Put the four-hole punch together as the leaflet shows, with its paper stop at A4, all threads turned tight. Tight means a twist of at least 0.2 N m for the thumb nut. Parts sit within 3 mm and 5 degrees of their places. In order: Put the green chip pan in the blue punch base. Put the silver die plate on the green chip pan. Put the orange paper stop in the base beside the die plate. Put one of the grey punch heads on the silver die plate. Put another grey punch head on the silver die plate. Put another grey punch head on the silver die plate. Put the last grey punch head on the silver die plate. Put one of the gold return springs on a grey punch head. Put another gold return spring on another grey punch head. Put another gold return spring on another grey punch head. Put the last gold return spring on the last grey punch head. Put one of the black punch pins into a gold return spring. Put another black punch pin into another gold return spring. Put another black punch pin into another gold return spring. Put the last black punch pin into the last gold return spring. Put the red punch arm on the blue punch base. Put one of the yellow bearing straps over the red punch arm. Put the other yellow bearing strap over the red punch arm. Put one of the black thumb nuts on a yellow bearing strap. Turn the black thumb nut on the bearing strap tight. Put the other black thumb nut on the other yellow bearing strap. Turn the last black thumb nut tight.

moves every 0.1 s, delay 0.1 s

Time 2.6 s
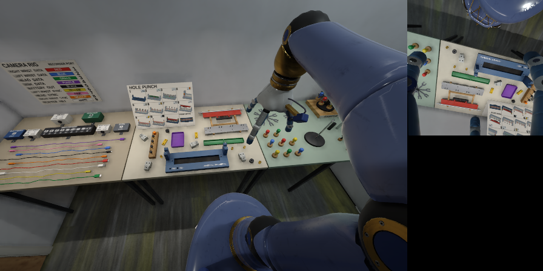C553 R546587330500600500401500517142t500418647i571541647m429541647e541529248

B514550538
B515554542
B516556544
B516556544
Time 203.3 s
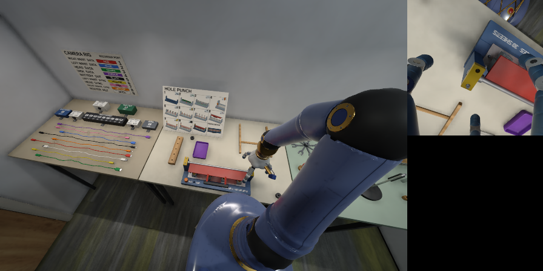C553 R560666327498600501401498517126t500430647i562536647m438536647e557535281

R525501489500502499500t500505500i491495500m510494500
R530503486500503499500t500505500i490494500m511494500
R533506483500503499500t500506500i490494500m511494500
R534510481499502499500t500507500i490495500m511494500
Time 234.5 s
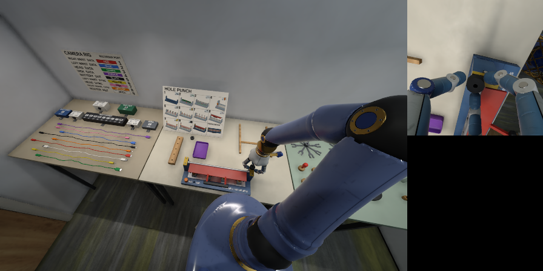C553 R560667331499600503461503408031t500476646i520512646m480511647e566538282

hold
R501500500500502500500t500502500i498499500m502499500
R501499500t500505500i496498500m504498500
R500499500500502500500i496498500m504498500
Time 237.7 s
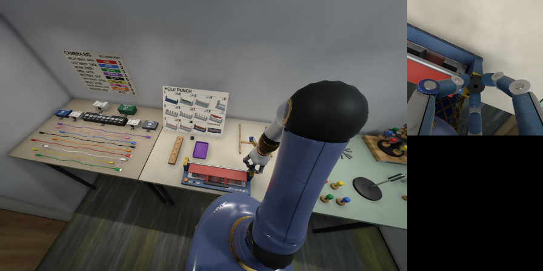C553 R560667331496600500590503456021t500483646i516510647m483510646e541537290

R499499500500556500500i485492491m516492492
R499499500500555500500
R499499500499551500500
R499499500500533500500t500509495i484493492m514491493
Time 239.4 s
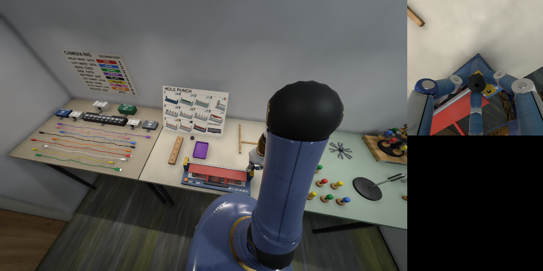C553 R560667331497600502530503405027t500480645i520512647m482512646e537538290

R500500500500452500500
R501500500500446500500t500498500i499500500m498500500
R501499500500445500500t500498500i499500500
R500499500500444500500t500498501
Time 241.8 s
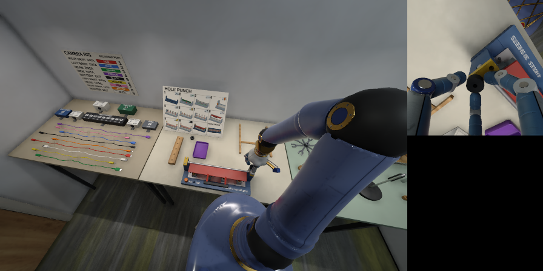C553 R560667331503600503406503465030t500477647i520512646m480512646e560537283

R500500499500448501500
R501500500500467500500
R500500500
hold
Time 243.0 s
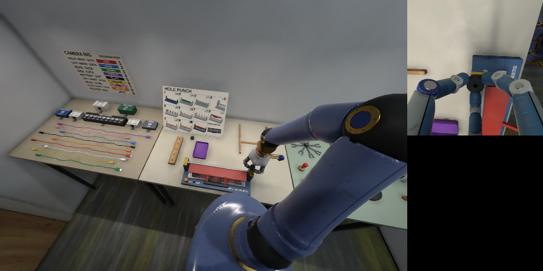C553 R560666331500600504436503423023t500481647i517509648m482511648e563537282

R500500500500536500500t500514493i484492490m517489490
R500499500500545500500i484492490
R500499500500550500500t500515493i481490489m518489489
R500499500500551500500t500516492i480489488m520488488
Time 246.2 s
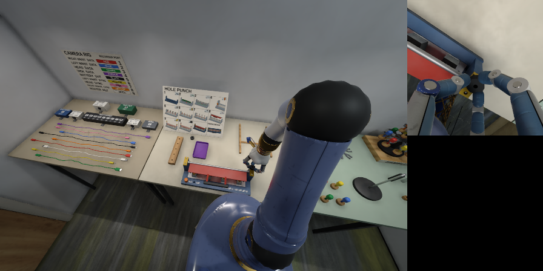C553 R560667331496600499598504480019t500484646i516504646m487514646e543537289

R500498500501510500500
R500498500500508500500t501515492i474501487m513474486
R500498500500508500500
R500498500500508500500t501515492i474503487m512473486
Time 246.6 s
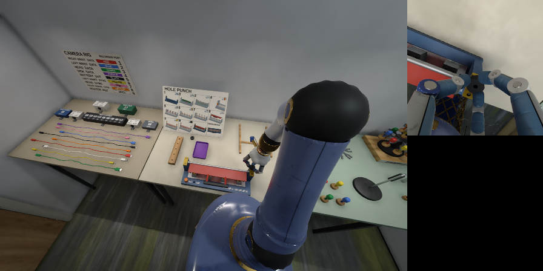C553 R560667331496600500595504469019t500484646i516504646m487514646e543537289

R500498499500507500500
R500500500500498500500
Rt501515492i473504487
hold
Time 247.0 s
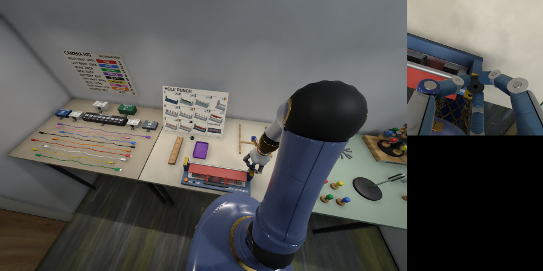C553 R560667331496600500595504468019t500484646i516505645m485513646e543537290

hold
R500499499
Rt501510495i483501492m511482491
Rt500502499i496501499m502496499
Rt500499500i500501500m499500500
Rt500499500i500501500m498500500
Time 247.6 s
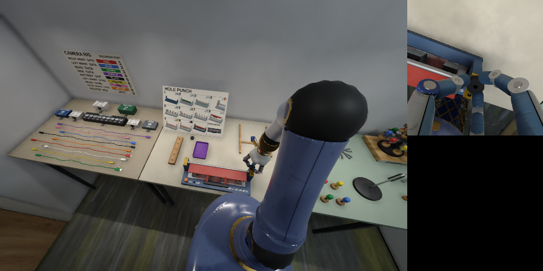C553 R560667331496600500594504467021t500483646i518505646m485514647e543537289

R500499500500500500500t500498500i500502500m498500500
Rt500498500i501502500m498500500
Rt500497500i502503500m497501500
Ri502503499
hold
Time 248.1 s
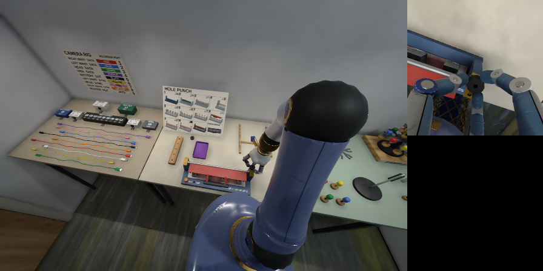C553 R560667331496600500594504467028t500479646i520508646m482515647e543537289

R500498500t500497500i502503500m498499500
R500491500i502503501m498498500
R499485501500499500500t500497500i501503501m498498500
R495484504501494500500
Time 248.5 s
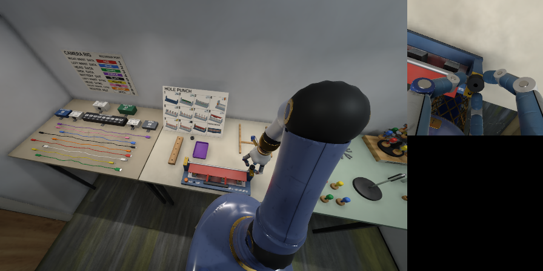C553 R560664331496600500594504467032t500476646i521510646m480514647e542536286

R489487509501486500500m499499500
R480493517501475499500
R472498523501465499500
R466500527501459500500
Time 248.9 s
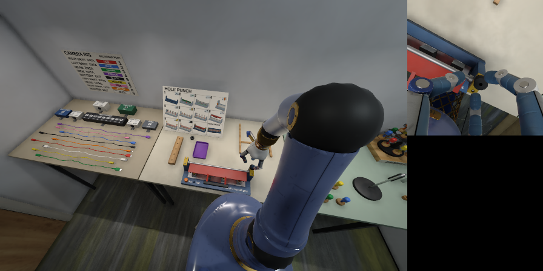C553 R552660338497600500600503502033t500475646i521512646m479513647e540536286

R464500529501456500500
R464500530502455500500
R464500530502455500500
R464500530502455500500
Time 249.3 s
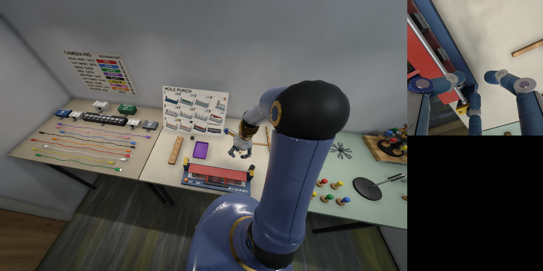C553 R539660349497600500582503557033t500475646i521512646m478512647e537539293

R463500530502455500500
R463499530501455500500
R464499530501456500500
R464500531502456500500
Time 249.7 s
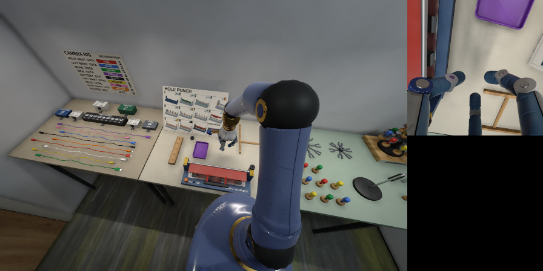C553 R521660363498600499521501598033t500475646i521512646m478512647e534545302

R464500530502455500500
R464500530501455500500
R463503530501455500500
R463509530501455500500
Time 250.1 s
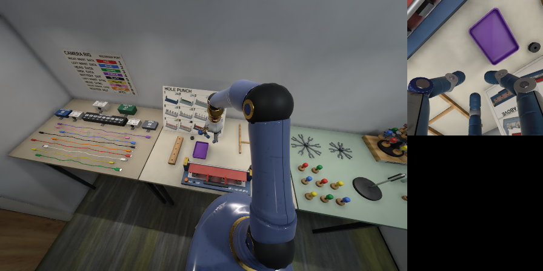C553 R507660375499600499463500593033t500475646i521512646m478512647e531554312

R464517530501455500500
R464528530501455500500
R464535529501456500500
R465537528501459499500
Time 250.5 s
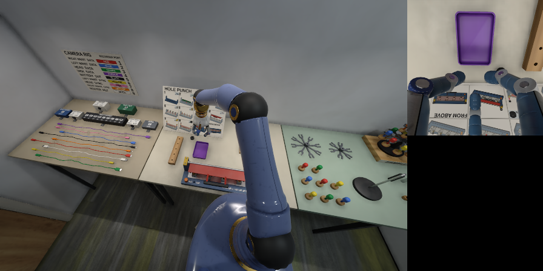C553 R491669387499600499413500550033t500475646i521512646m478512647e525572325

R470533524501464500500
R478524517501474500500
R487514510502484500500
R494507504502493500500
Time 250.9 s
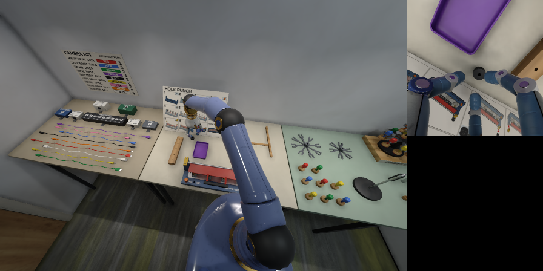C553 R480681396500600499400501506033t500475646i521512646m478512647e519590331

hold
hold
hold
R500504500500500501500
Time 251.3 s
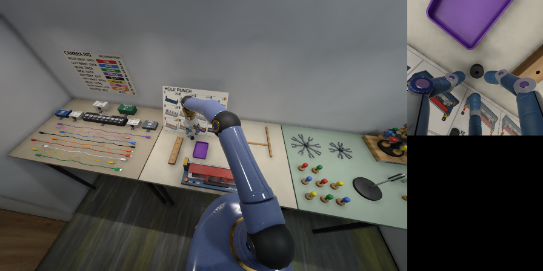C553 R479682397500600500400500502033t500475646i521512646m478512647e518590331

R499509500
R499514500
R498517499500500501500
R499517499
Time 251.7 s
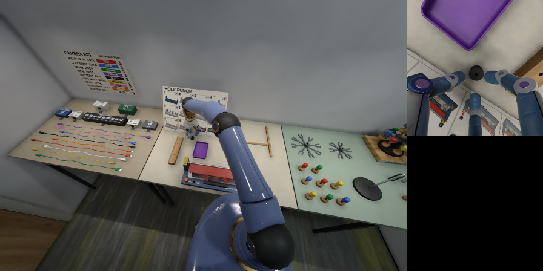C553 R479687397500600500400500502033t500475646i521512646m478512647e518593332

R500514500
R500510500
R500506500
hold
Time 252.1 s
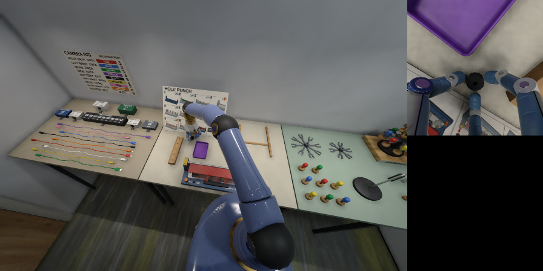C553 R479692397499600500400499502033t500475646i521512646m478512647e518596333

hold
hold
Rt500504501i496498501m505497500
Ri496498501
Rt500504500i495498500m505497500
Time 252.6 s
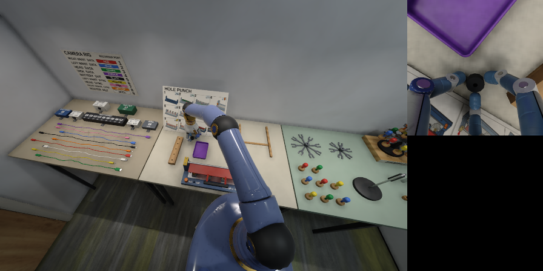C553 R479693397499600500400499502028t500478647i519511647m482511647e518596333

Rt500506500i494497500m505497500
Rt500506500i494497500m505497500
Rt500502499i496498498m504498498
Rt500506496i490494494m509495494
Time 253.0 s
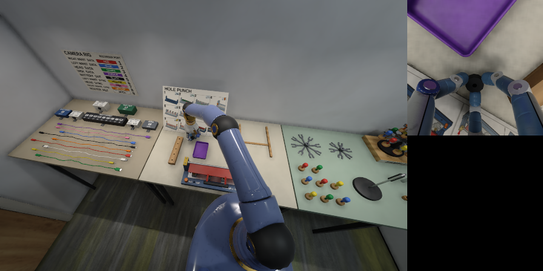C553 R479692397499600500400499502022t500480647i516510648m484509647e518596333

Rt500511494i485491491m514491491
Rt500512494i484491491m515491491
Ri485491491m514492492
hold
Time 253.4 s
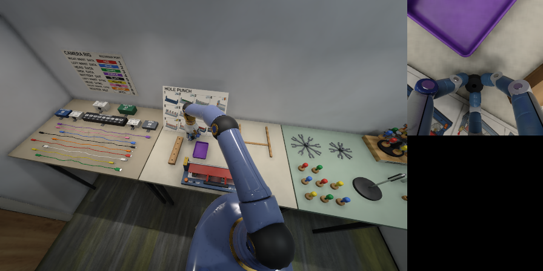C553 R479693397499600500400499502020t500481646i515509647m485509646e518596333

hold
R500493500i486491492
R500483498500498500500
R500469493500493500500
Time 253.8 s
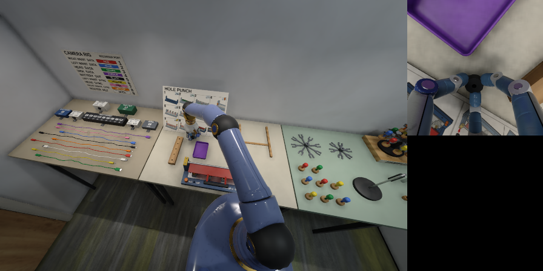C553 R479689397499600500400499501020t500481646i515509646m485509646e518594332

R499457486500485500500
R499449477500475500500
R499449470499466499500
R498459465499460499500m513491493
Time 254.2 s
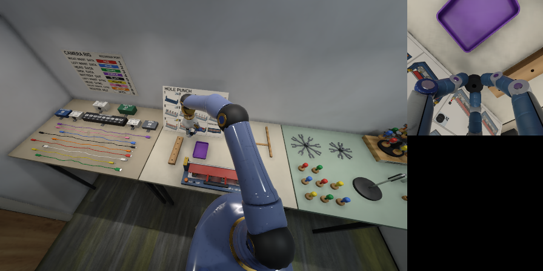C553 R478670388499600501406499467020t500481646i515509646m485509646e523575327

R497473462499458499500
R498486462499457499500
R498495462499457499500
R497499462499457499500
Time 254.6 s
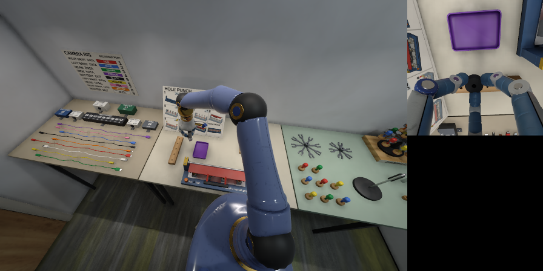C553 R477662372499600501443501418020t500481646i515509646m485508646e529563320

R497500462499458499500
R498500462499458500500
R498500463499458500500
R498500465499461499500
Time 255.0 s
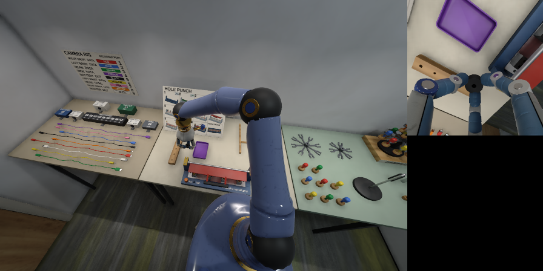C553 R476662354499600501510502401020t500481646i515509646m485508646e534557316

R497500469499465499500
R498500477499474499500
R500500486499484500500
R500500494499493500500
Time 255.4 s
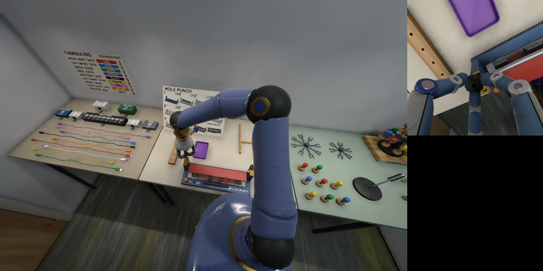C553 R475662345500600501541501409020t500481646i515509646m485508646e536554314

R500500498499498500500
hold
R500500500
hold
R500502499
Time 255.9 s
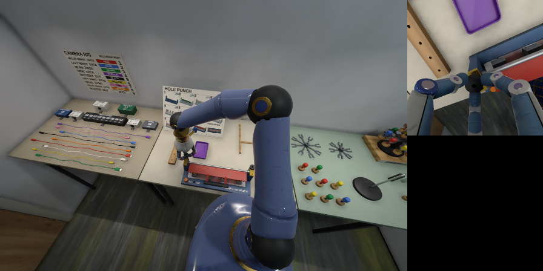C553 R475662345500600500543501410020t500481646i515509646m485508646e536555314

R500504499501500500500t500512494i487490492m513491493
R500505499
R500505499501500500500
R500505500
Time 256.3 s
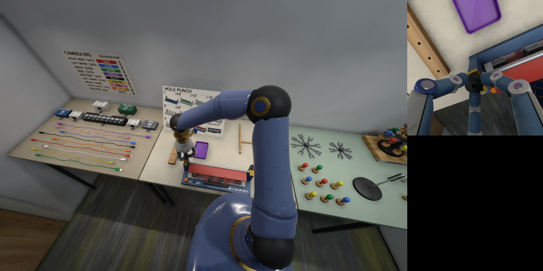C553 R475664344500600501543501410020t500480646i515508646m485508646e536555314

R500505500
R500505500
R500504500
hold
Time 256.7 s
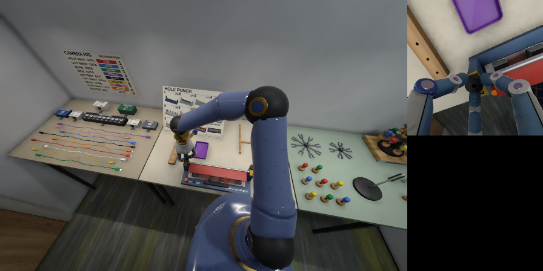C553 R475666344500600502543502410020t500480646i515508646m485508646e535556315

R500500500
hold
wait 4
R500500501500512500500
R500500501500525500500
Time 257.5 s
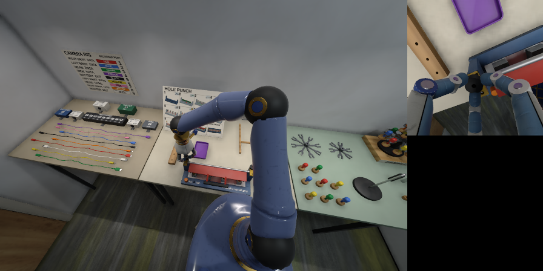C553 R475666344500600501537501407020t500480646i515508646m485509646e535556315

R500500501501540500500m512490493
R500500501501551500500
R501500500500557501500
R501499501500558501500
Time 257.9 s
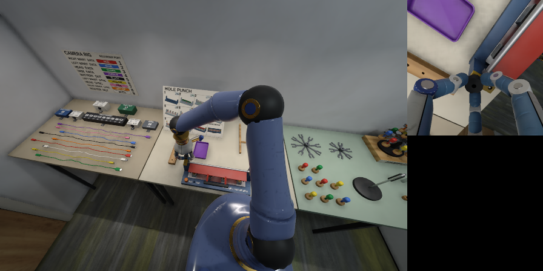C553 R475666344500600501459501409020t500481646i515508646m485508646e530553311

R501499501500558500500
R501499500499557500500
R501499500499557500500
R502499500500557500500
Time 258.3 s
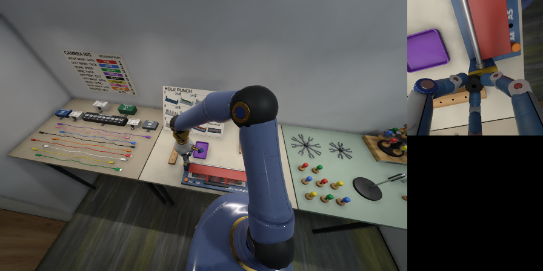C553 R475666345500600499408500461020t500481646i515508646m485509646e524550307

R502499500500558500500
R502499499499558500500
R502499499499558500500
R502499499499557500500
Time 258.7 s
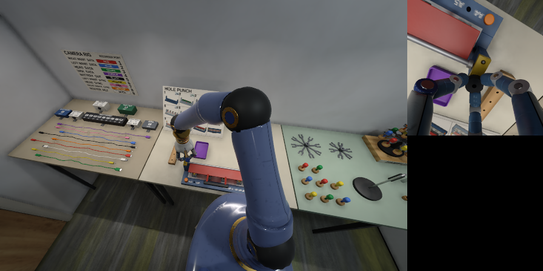C553 R475666345499600498410500544020t500481646i515509646m485509646e519549303

R502499498499557500500
R501499498499557500500
R501499498499558500500
R501499497500558500500
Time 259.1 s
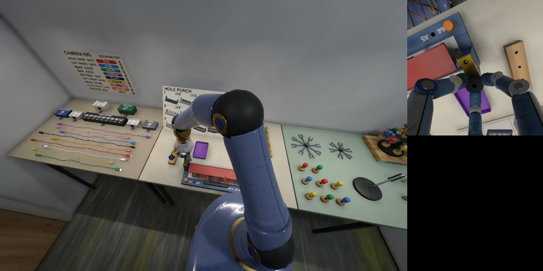C553 R475666345497600498473501596020t500481646i515509646m485509646e514548299

R500499497500558500500
R500499497499558500500
R499499497499557501500i486490492m511488493
R499499498499557501500
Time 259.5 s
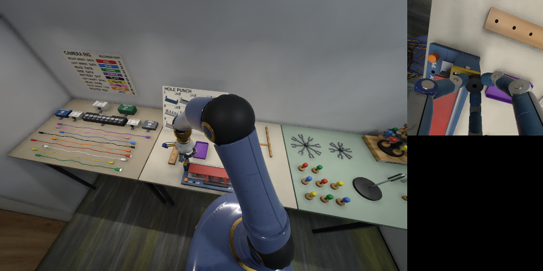C553 R475667345497600500555502583020t500481646i516509646m485509646e509547295

R499499498499558500500
R499499498499558500500
R498499498500557500500
R498499498500557500500
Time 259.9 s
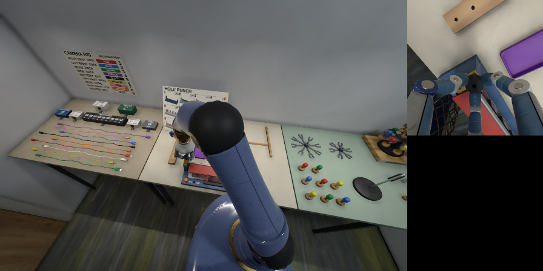C553 R475667345497600502600502503020t500481646i515509646m485509646e503548290

R498499498499558500500
R498499498499554501500
R498498499500534500500
hold
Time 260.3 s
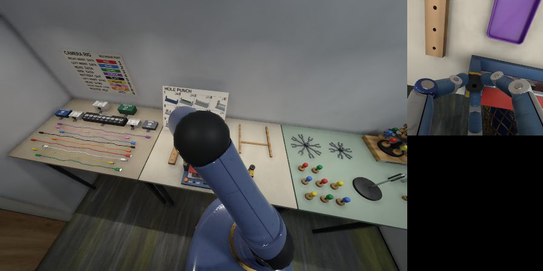C553 R475667345498600502583502445020t500481646i516509646m485509646e497549286

hold
hold
R500500500500500500500
hold
hold
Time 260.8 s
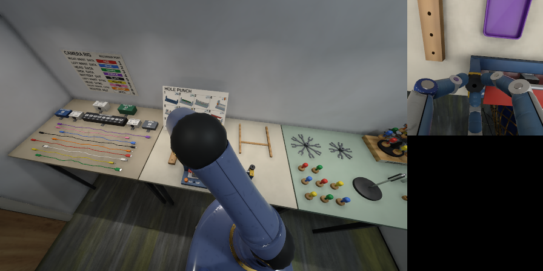C553 R476667345499600502582502443020t500481646i515508646m485508646e497550286

hold
R500500500500500500500
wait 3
R499499500500498500500t500508497i490493495m508492496
R498498499500497501500t500502499i497498499m502498499
